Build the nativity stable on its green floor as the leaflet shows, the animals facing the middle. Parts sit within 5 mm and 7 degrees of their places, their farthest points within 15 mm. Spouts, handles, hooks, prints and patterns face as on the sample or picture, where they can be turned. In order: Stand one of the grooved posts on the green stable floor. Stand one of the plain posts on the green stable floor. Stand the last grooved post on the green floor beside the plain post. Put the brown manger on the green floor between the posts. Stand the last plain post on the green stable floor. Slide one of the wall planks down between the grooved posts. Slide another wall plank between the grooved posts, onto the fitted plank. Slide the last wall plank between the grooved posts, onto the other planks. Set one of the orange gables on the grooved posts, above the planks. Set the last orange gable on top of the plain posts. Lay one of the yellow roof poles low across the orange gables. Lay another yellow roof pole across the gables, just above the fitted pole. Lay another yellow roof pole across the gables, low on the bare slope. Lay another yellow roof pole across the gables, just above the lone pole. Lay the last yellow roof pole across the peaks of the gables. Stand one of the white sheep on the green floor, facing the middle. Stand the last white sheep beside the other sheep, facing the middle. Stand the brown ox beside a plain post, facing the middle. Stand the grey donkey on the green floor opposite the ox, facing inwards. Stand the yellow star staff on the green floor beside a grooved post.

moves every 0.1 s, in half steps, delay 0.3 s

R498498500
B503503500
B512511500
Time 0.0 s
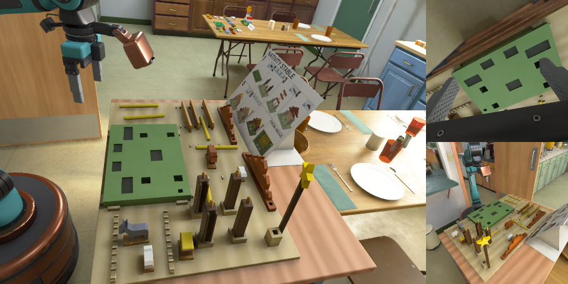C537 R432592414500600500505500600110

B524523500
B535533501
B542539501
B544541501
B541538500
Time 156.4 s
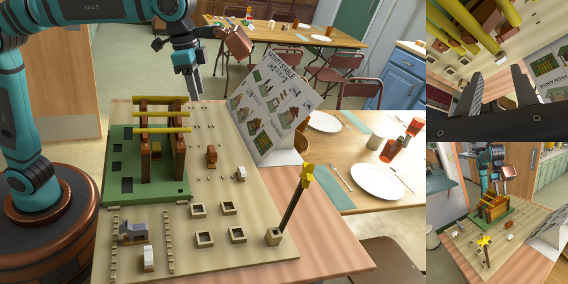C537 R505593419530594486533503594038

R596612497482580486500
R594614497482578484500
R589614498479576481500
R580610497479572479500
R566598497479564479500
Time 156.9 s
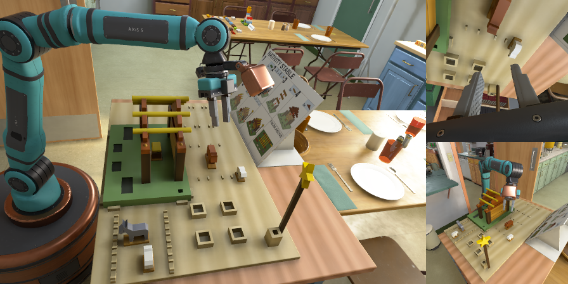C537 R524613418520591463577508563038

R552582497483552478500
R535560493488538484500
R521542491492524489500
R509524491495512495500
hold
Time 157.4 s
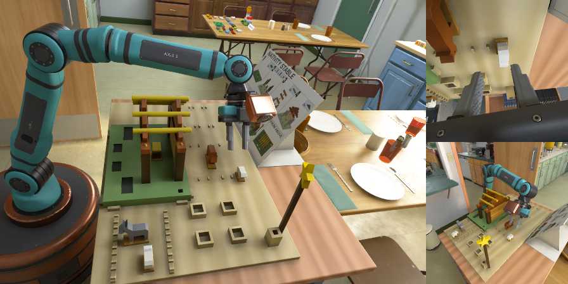C537 R538633417512583445597502524038

hold
hold
hold
hold
hold
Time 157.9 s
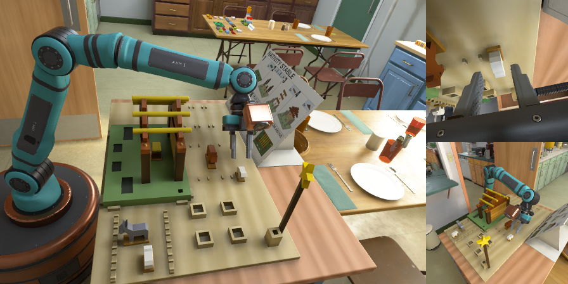C537 R540637416510581442599500517038

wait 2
R499506492
R500516486
R502532473
R504542467
R504540467
R503532475
R502520486
R499510492
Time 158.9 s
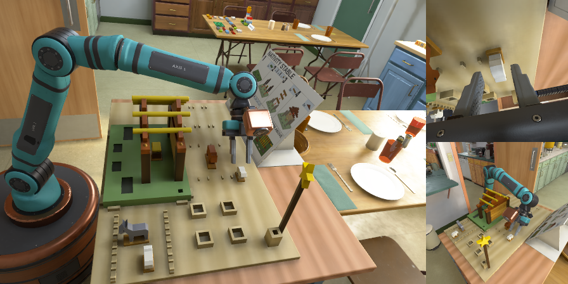C537 R540642412510581442599500517038

hold
hold
hold
hold
R498496500500500500462
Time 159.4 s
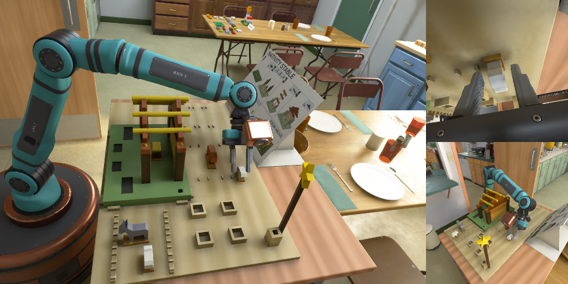C537 R541646409510581442599500517038

hold
hold
hold
hold
hold
hold
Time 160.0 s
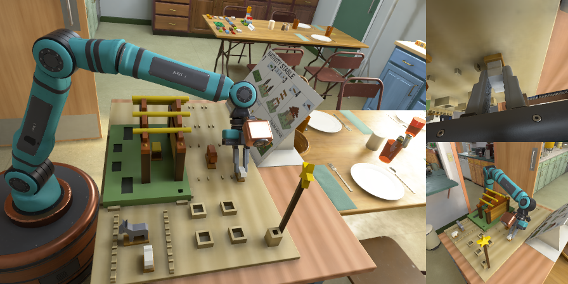C537 R541646409510581442599500517017

hold
R498486502
R498468502
R495436507
R490406514
R478376531
R461358554
R440356577
R420366596
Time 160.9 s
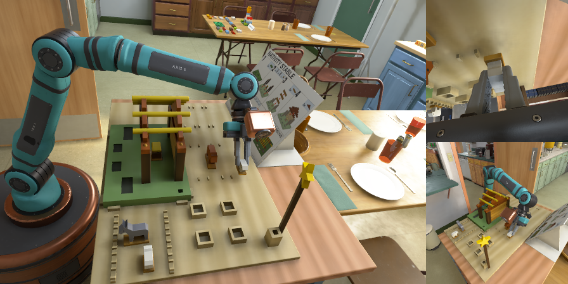C537 R540634411510581442599500517017

R402384607500498500500
R386400611
R371414607
R361428602
R351438593500498502500
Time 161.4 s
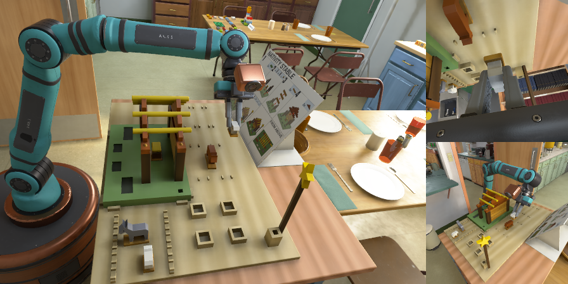C537 R526610428511581442598499518017

R342448583
R332456570
R324466555502498500500
R318478539
R315490522502498500500
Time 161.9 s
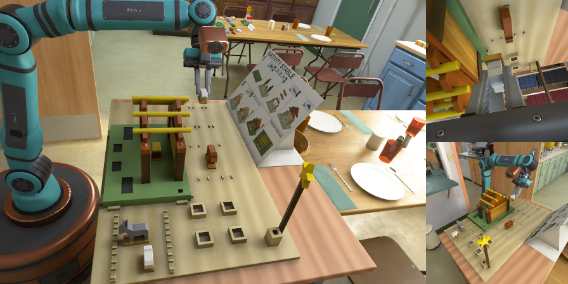C537 R496598447511580442598500519017

R316508501
R324528482500498502500
R341554462
R361576443500498502500
R391602424
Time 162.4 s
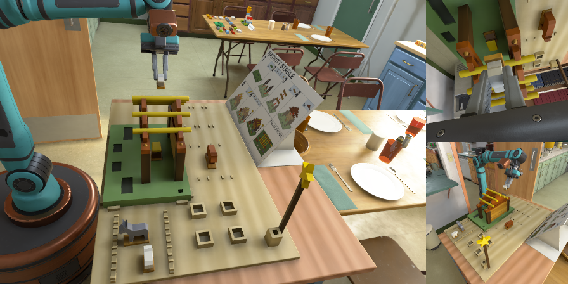C537 R465597450513581442598499520017

R417620413
R447632406
R471634405
R488622415
R498604428
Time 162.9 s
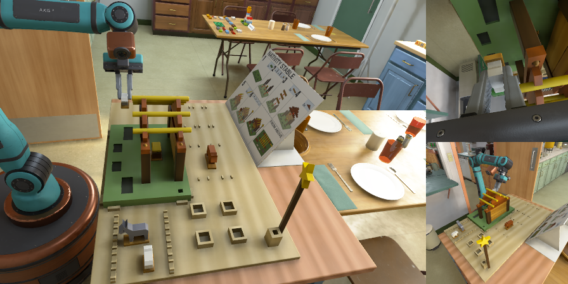C537 R444619435512581443598500521017

R502576445
R503552463500498498500
R501528478
hold
R499502496
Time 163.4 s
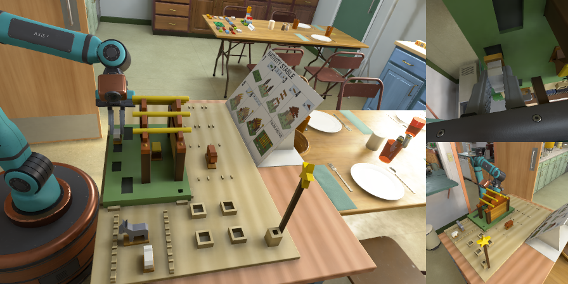C537 R444635423512581443598500521017

hold
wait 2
R498500500
R498504502500502502500
R498508502
R498512500
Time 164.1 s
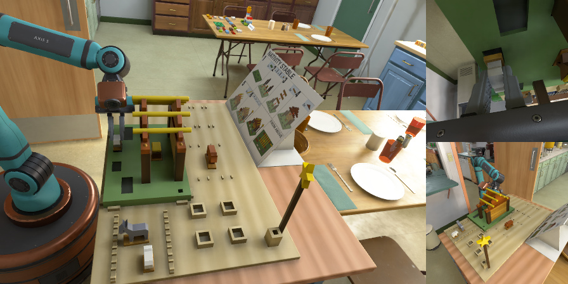C537 R444637422513581443598500522017

R498514500500500500500
R498512500
R498508500
R498504500
hold
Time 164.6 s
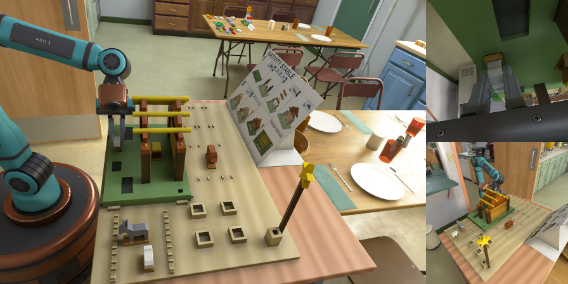C537 R444640422512581443598500521017

hold
hold
R498498500500500500521
hold
hold
hold
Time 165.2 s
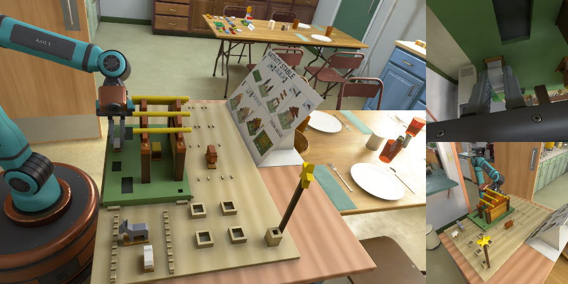C537 R444640422512581443598500521018

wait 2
R497490506
R494478515
R492458529
R489442538
R487432536502500500500
R485428522
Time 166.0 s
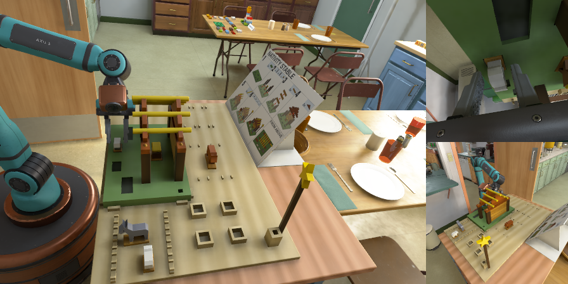C537 R444638424512581443598500521038

R481420491508500501500
R480410456512500502500
R481408418517500506500
R487410391521500505500
R500424371523498507500
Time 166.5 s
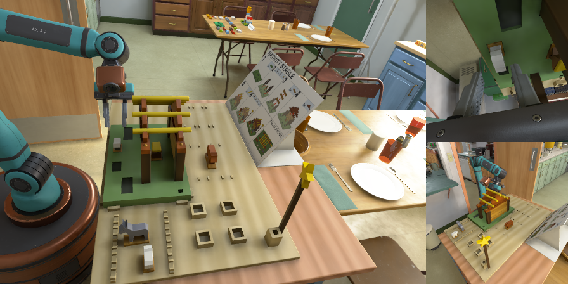C537 R441624426512583445598500521038

R512436357525498507500
R527454349527498506500
R543472343529498506500
R555490343529500506500
R565504344527498506500
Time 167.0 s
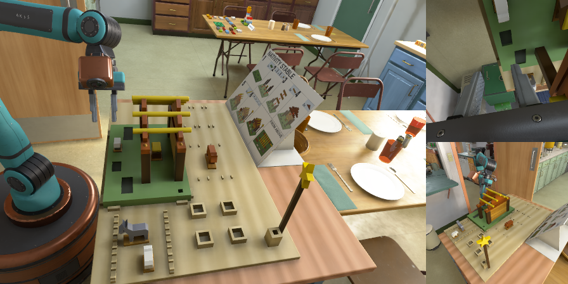C537 R441611406509590457597501522038

R574518348527498506500
R581530353525498507500
R588542361525498507500
R592550366523500507500
R593558370523500505500
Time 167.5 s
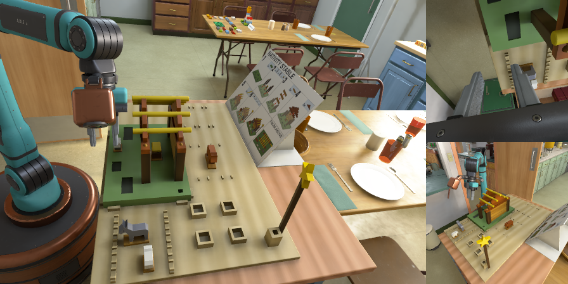C537 R452610377506597476597500524038

R594566376521500505500
R593574384519498503500
R588578393517498504500
R574578411514500502500
R557576431510500501500
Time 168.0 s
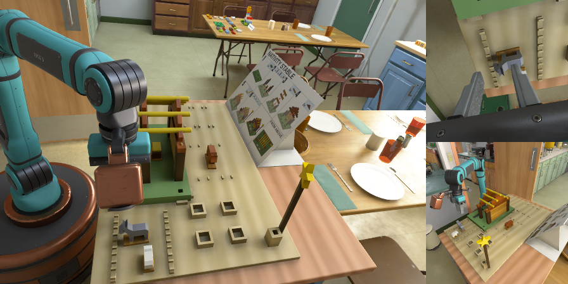C537 R471622349501600493597500524038

R536564457506500501500
R519548479
R507530491
hold
hold
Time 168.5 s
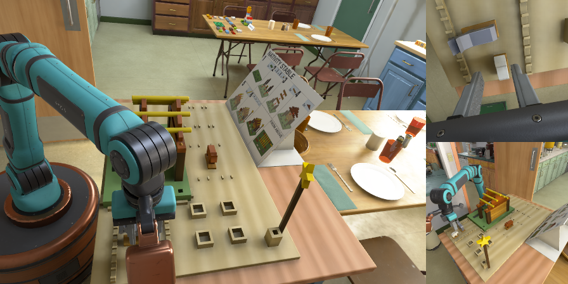C537 R482635337500600500597500525038

hold
hold
hold
hold
hold
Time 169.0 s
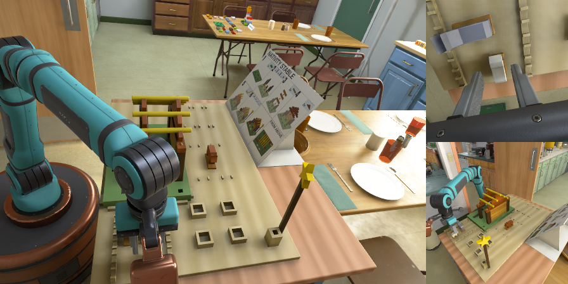C537 R483639336500600500597500525038

R499496504
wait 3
R498506502500502498500
R499518504500504498500
R499536504
R499548504
R498546502500502500500
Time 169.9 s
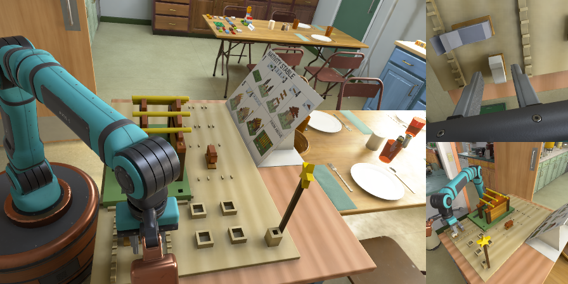C537 R483640336500600500597500524038

R498538502
hold
R498510502
hold
hold
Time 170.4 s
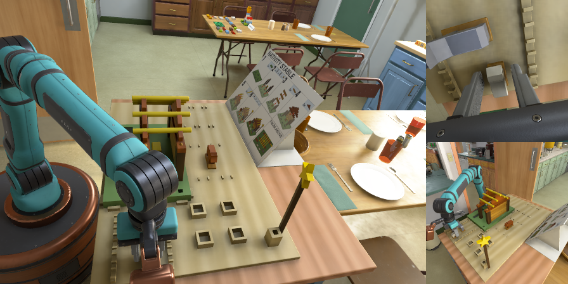C537 R483648336500600500597500523038

hold
hold
R498496502500500500462
hold
hold
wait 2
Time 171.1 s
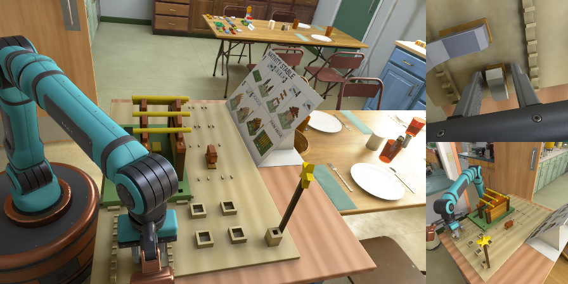C537 R483648336500600500597500523028

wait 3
R498486500
R498472502
R497444510
R491420525
R478396547
R459384568
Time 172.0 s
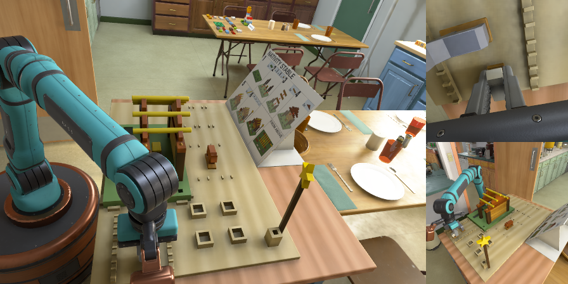C537 R483645336500600500597500523017

R435390588
R413402603
R396424611
R385446619500502500500
R382470623
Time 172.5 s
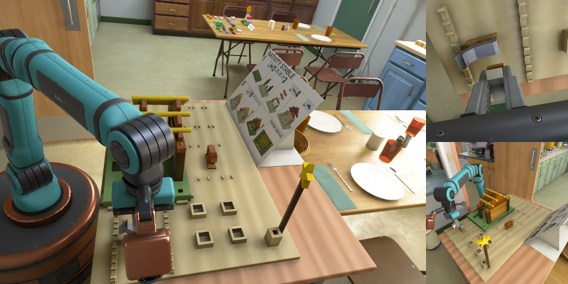C537 R475626348500600500597500523017

R382492627
R387512633
R396530636
R412548639
R430562637
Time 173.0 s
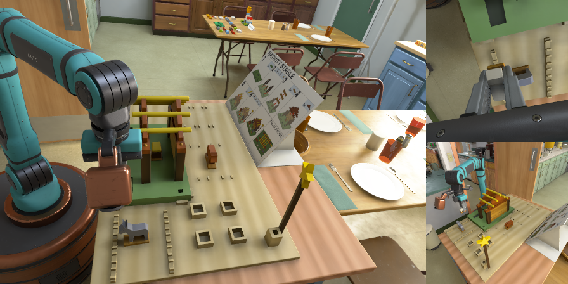C537 R454621371501600500598500522017

R457570627
R481570610
R508562584
R524548557
R533534534
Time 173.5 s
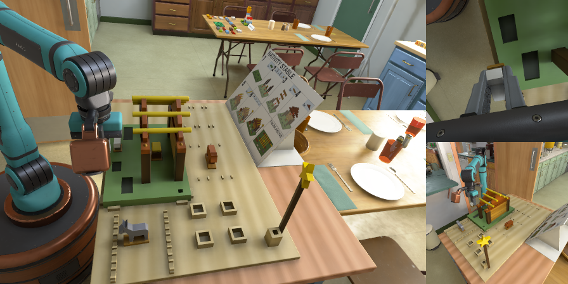C537 R443632396500600499598500522017

R531520520
R520512511
hold
hold
R500498502
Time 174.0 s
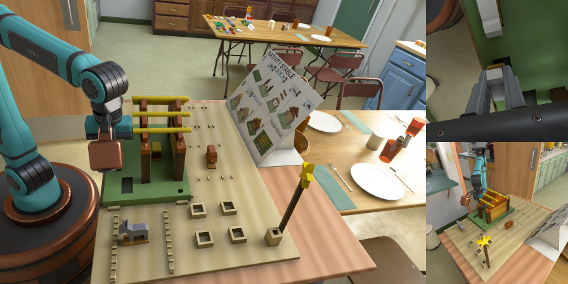C537 R448639403500600500598500522017

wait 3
R498500498
R498504498
R498510498
R498514500
R498514500
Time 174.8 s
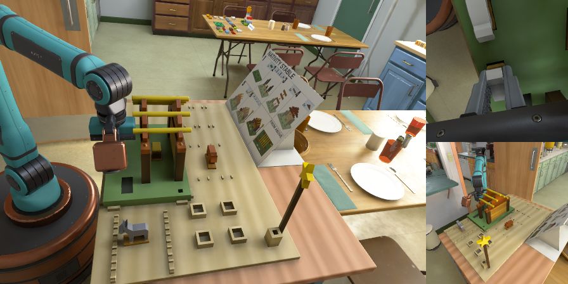C537 R448639403500600500598500522017

R498512500
R498508500
hold
hold
hold
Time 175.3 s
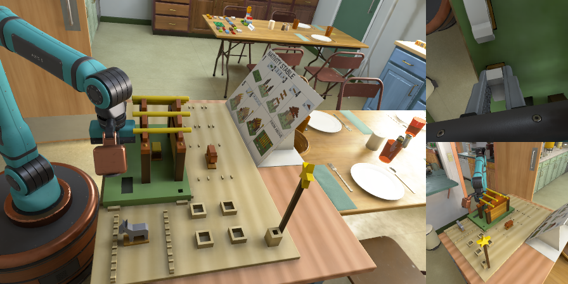C537 R448642403500600500598500522017

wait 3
R498500500
hold
hold
R498500500500502500540
R498500500500502500540
R498500500500500500540
R498498500500500500525
hold
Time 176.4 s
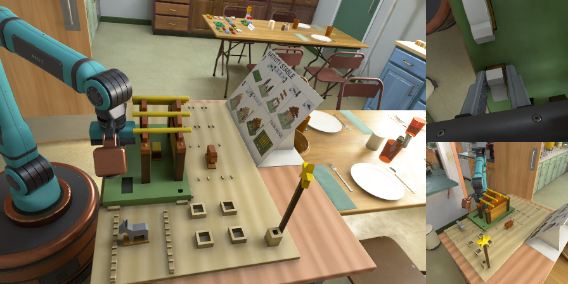C537 R448643403500600500598500521056

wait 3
R492488501
R486474498
R469448496
R455424494
R442404504
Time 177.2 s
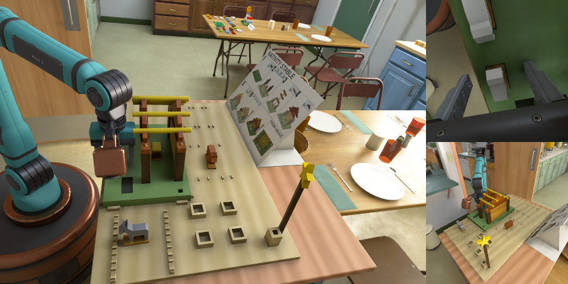C537 R448643403500600500598500521072

R436394521498500498500
R439392553494500499500
R445398582490500499500
R461408612486502498500
R480420632481502497500
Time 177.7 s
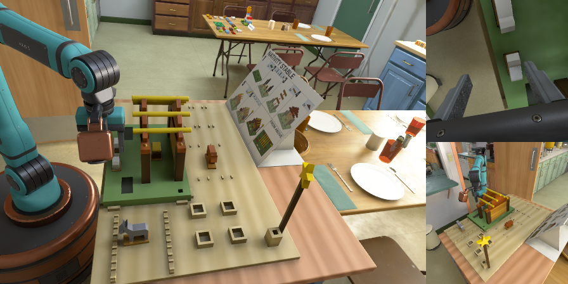C537 R439628404501600500598499521072

R507436640479502497500
R529448639477502495500
R557460633475502495500
R582466626475502495500
R607472616473502494500
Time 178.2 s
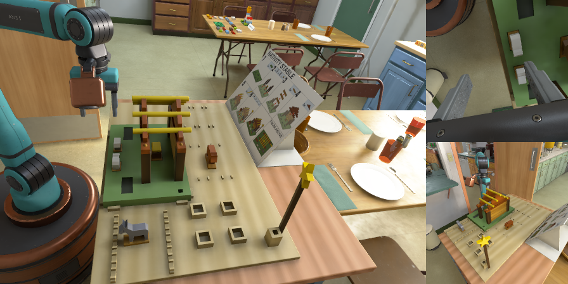C537 R435612425502599489598500520072

R629476603471502494500
R647482587471504494500
R661486568471504494500
R670492547473502494500
R676498528473502492500
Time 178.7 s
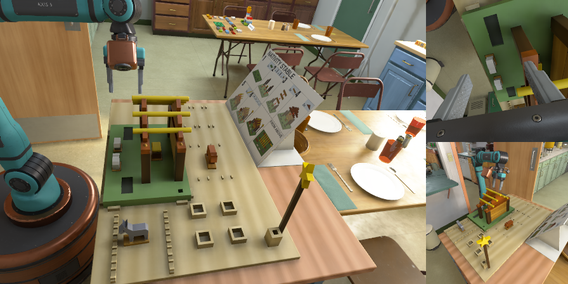C537 R455606448505595469598501518072

R677510510473502492500
R677522492475502493500
R668540471477502495500
R655558450481500495500
R630578433483500494500
